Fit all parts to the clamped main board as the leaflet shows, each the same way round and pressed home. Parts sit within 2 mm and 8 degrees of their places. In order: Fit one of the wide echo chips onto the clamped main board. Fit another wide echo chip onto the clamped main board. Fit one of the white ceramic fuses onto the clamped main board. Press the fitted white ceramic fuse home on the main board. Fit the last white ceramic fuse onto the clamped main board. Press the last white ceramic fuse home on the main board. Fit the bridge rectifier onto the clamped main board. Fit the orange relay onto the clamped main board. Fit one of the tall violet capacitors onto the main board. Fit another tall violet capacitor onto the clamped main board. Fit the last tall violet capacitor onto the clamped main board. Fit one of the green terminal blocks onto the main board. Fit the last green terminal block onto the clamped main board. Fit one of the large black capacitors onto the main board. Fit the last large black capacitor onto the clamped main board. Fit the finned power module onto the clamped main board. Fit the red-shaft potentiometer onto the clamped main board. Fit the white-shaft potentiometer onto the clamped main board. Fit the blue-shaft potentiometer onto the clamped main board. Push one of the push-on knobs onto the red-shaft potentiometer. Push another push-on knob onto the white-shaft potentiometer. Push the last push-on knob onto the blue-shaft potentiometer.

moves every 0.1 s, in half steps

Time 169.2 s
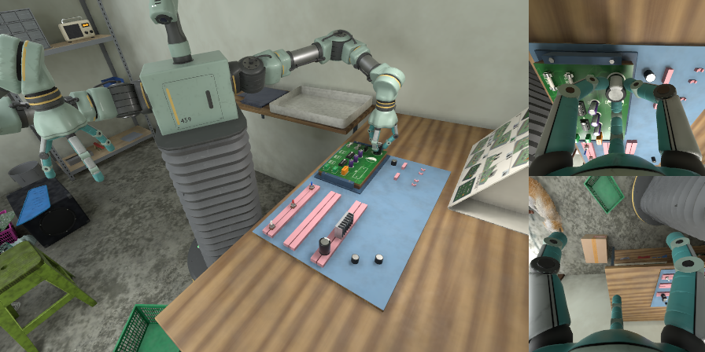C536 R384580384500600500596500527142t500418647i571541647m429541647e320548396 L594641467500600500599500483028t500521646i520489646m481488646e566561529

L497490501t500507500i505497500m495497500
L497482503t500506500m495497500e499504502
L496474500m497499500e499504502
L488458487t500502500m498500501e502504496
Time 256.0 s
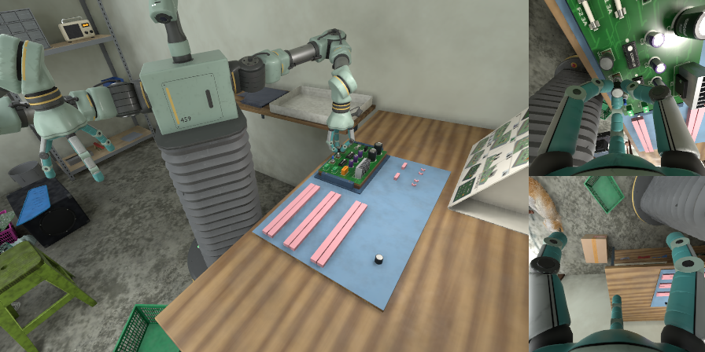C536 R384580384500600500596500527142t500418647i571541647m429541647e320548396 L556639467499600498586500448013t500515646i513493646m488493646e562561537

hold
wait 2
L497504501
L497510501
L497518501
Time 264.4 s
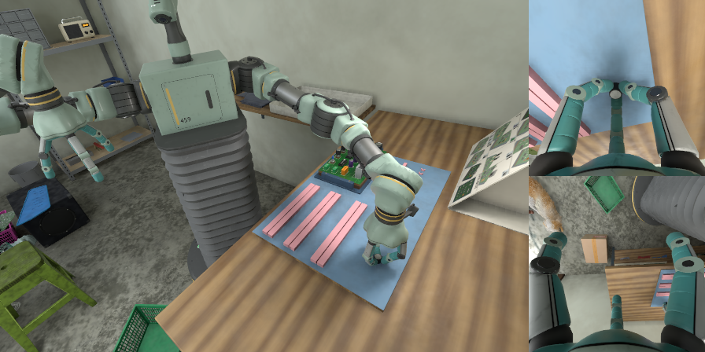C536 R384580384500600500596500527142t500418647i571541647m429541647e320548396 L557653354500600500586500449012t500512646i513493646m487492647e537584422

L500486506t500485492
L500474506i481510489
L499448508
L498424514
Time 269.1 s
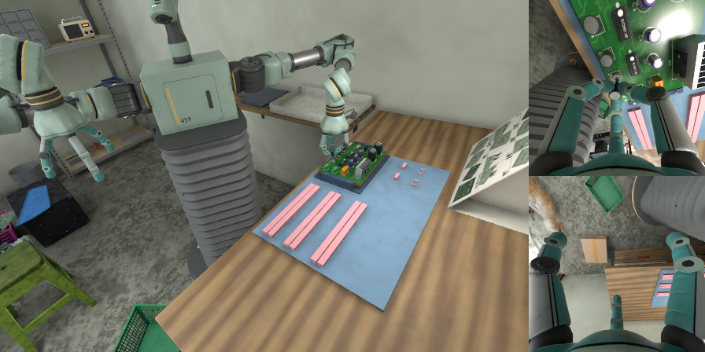C536 R384580384500600500596500527142t500418647i571541647m429541647e320548396 L549636459500600500586500449011t500510645i512494645m486490647e568565526

Lt498492496
Lt498492496i481501491
Lt498492496
Lt498492496m526513483
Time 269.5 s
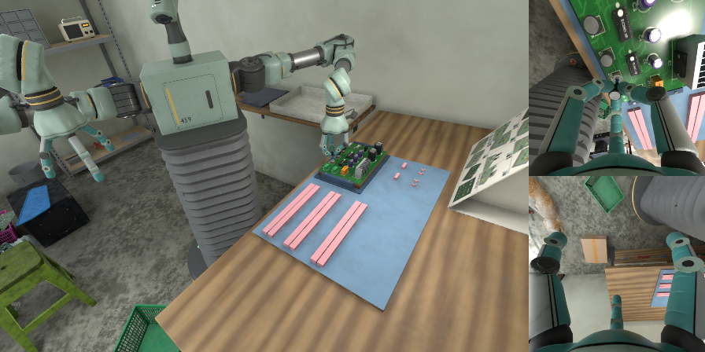C536 R384580384500600500596500527142t500418647i571541647m429541647e320548396 L549636459500600500586500449011t500510645i512493646m486490646e568565526

Lt498492496
L502498501499500502500t498492496
L506500500498500506500t498492496
L511502500497500507500t498492496m526514482
L508502501t498492496
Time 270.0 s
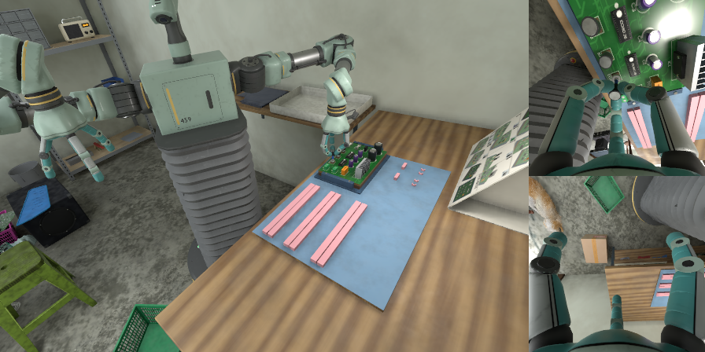C536 R384580384500600500596500527142t500418647i571541647m429541647e320548396 L550637459498600500586502449011t500510645i512493646m486491646e567565527

L504502502498500504500t498492496
L499504502t498492496
L499504502t498492496
L497506501t498492496
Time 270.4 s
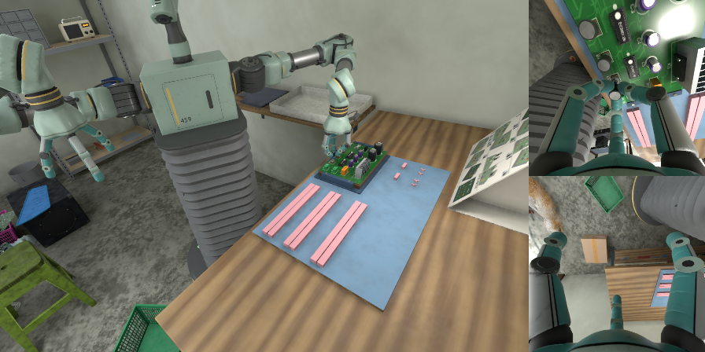C536 R384580384500600500596500527142t500418647i571541647m429541647e320548396 L551638459496600499586503449011t500510645i512493646m485491646e567565527

L499506502t498492496
L497506501t498492496
Lt498492496
Lt498492496
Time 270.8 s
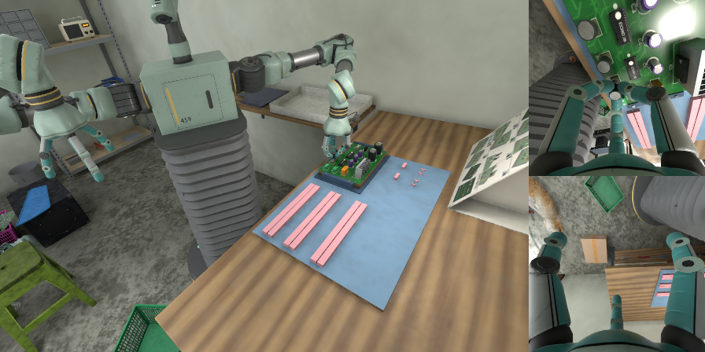C536 R384580384500600500596500527142t500418647i571541647m429541647e320548396 L551639459496600499586503449011t500510645i512494646m485491646e567565527

Lt498492496
Lt498492496
Lt498492496
Lt498492496
L499500502t498492496
L500504500t498492496
L499510502t498492496
L497516501t498492496
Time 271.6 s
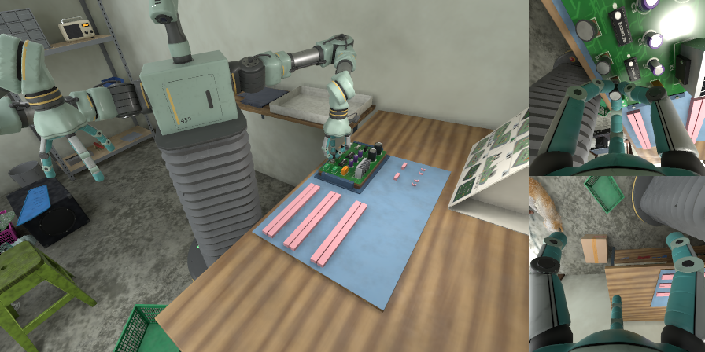C536 R384580384500600500596500527142t500418647i571541647m429541647e320548396 L551640459496600499586503449011t500510645i512494646m485491646e567565527

L497520501t498492496
L497518501t498492496
L499518502t498492496
Lt498492496
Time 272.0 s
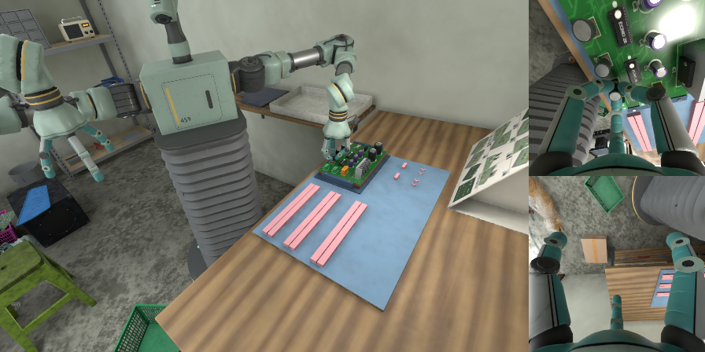C536 R384580384500600500596500527142t500418647i571541647m429541647e320548396 L551642459496600499586503449011t500510645i512494645m486491646e567565526

Lt498492496
Lt500487493i482510489m521513488
hold
hold
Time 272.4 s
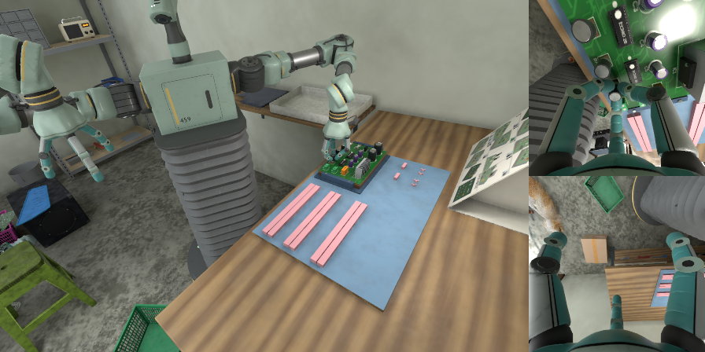C536 R383580384500600500596500527142t500418647i571541647m429541647e320548396 L551642459496600499586503449011t500510645i512495645m486491646e567565526

L499508502t500493496i489505495m512508494
L499502502t500499500i499500500m501501500
L499498502t500501500i501498500m499500500
L499496502t500503500i502498500m498499500
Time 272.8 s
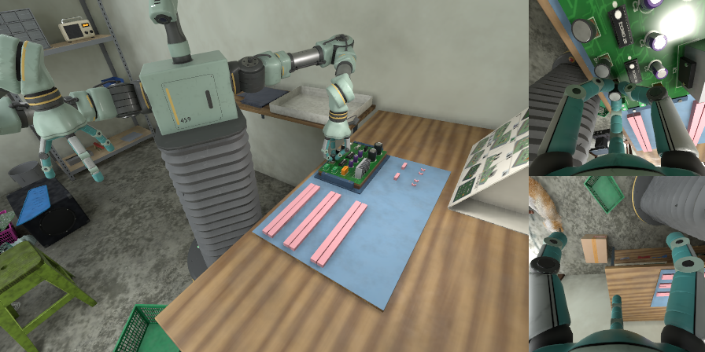C536 R384580384500600500596500527142t500418647i571541647m429541647e320548396 L551642459496600499586503449014t500511645i514494645m484490647e567565526

Lt500504500i502498500m498499500
L497492501t500510501i506496501m494497500
L497484501t500518501i514490501m487493500
L497472501t500524501i520487501m481490500
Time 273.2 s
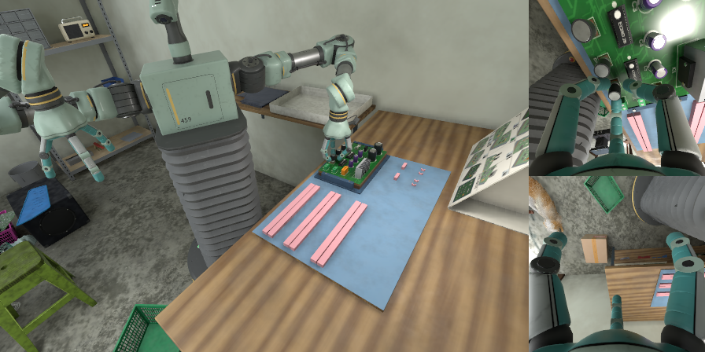C536 R384580384500600500596500527142t500418647i571541647m429541647e320548396 L551641459496600499586503449031t500522646i520489646m478486647e567565526

L499450502t500526501i523486501m477488500
L503426503t500527500i524486500m476487500
L511398505t500524500i521488500m479488500
L521378506m488493500e494494515
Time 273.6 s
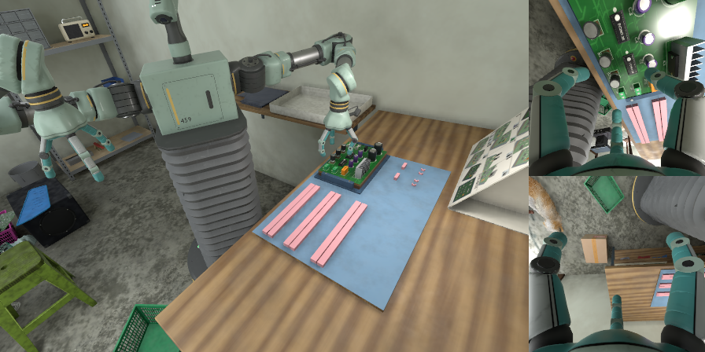C536 R384580384500600500596500527142t500418647i571541647m429541647e320548396 L551631459496600499586503449097t500556647i548473647m450471647e566563529

L546372514
L570380520
L595412526
L607446529
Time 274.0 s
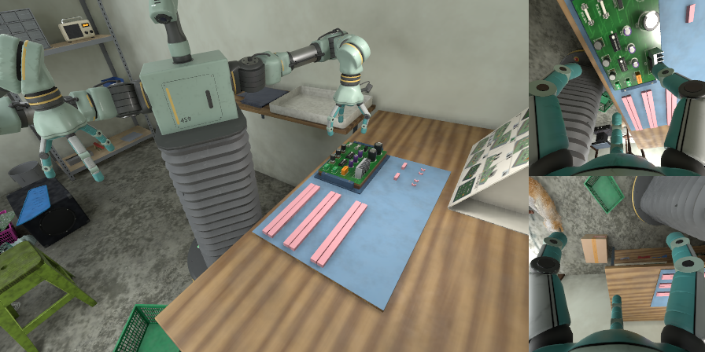C536 R384580384500600500596500527142t500418647i571541647m429541647e320548396 L561612461496600499586503449110t500563647i555469647m446469647e565561532

L606478530
L599494527
L581502524
L563506519e502500496
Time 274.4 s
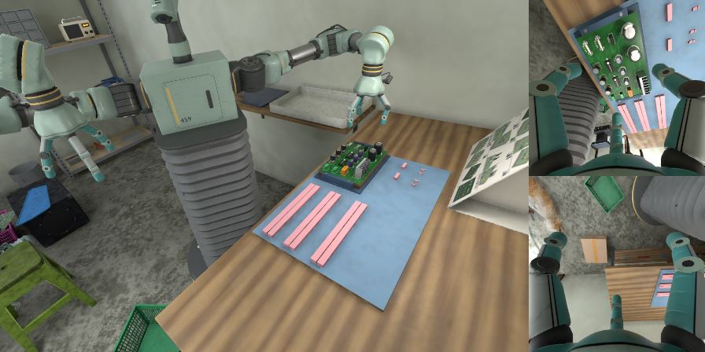C536 R384580384500600500596500527142t500418647i571541647m429541647e320548396 L578610466495600499586504449110t500563647i555469647m446469647e563559534

L542508513e502504496
L525508508e503510497
L511506505e502504496
hold
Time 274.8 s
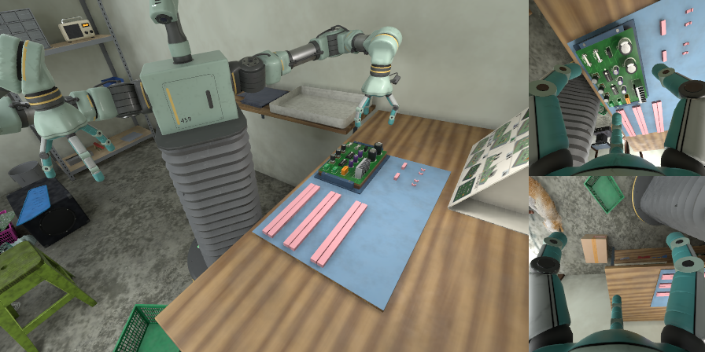C536 R384580384500600500596500527142t500418647i571541647m429541647e320548396 L584611467495600499586503449110t500563647i555469647m446469647e564560534

hold
hold
hold
hold
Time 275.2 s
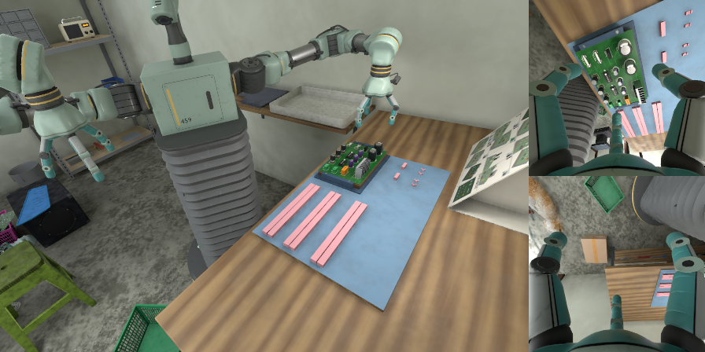C536 R384580384500600500596500527142t500418647i571541647m429541647e320548396 L584612467496600499586503449110t500563647i555469647m446469647e563559534

hold
hold
hold
hold
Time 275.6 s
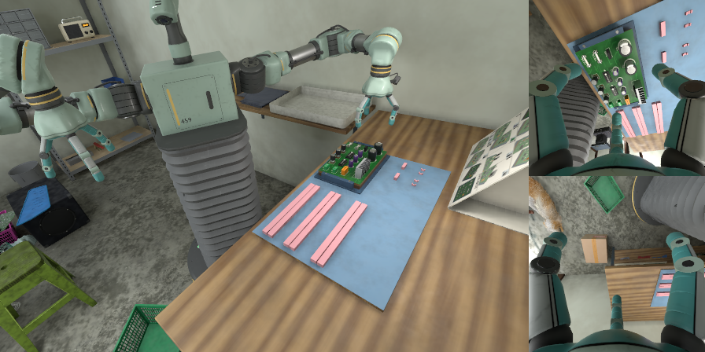C536 R384580384500600500596500527142t500418647i571541647m429541647e320548396 L584612467496600499586503449110t500563647i555469647m446469647e563559534

hold
hold
hold
hold
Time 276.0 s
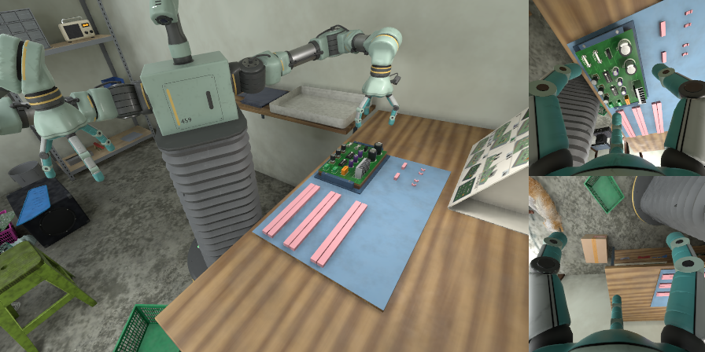C536 R384580384500600500596500527142t500418647i571541647m429541647e320548396 L584612467496600499586503449110t500563647i555469647m446469647e563559534

done
